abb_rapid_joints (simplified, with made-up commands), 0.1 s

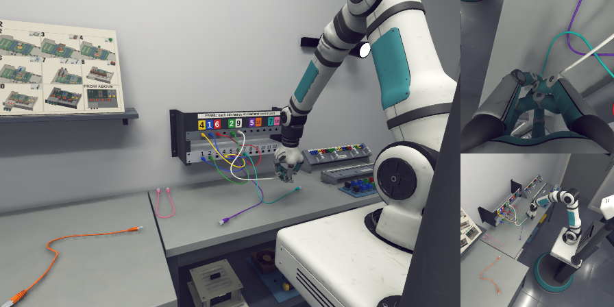R joints 10 20 119 -5 32 17, 543 -101 963, 15 -8 -99, 90 -40 17, 9, tips 0 1 139, -14 5 114, 7 15 141, -8 19 142, 21 7 89. Torso joints 703. Base. Camera -144 447 1308, 87 -40 -27, -41 -91 2
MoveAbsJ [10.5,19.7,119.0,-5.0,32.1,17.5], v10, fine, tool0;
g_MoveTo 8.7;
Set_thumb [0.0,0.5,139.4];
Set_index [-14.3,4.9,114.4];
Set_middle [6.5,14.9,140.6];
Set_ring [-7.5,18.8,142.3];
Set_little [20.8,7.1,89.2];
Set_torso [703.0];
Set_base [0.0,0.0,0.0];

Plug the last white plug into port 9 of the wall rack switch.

MoveAbsJ [13.1,18.3,116.6,-1.0,34.5,-4.1], v200, fine, tool0;
g_MoveTo 0.0;
Set_thumb [0.0,16.6,124.3];
Set_index [-18.8,6.5,106.8];
Set_middle [1.6,-0.7,130.6];
Set_ring [-4.2,3.8,133.8];
Set_little [20.1,6.3,93.1];
Set_base [0.1,0.0,0.0];
